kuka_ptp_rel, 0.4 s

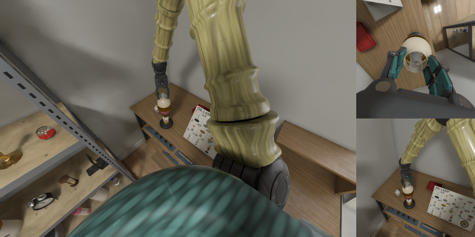R joints 140 12 -9 105 -5 -33 19, 714 -390 331, 0 0 -100, 49 87 0, 54. Torso joints 795. Base. Head -39 50. Camera 112 -49 880, 50 -40 -76, -62 -78 0

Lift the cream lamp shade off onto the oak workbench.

PTP_REL {A1 7.22, A2 -0.61, A3 -1.14, A4 -1.44, A5 -0.03, A6 -8.40, A7 -1.04}
GRIP(46.0)
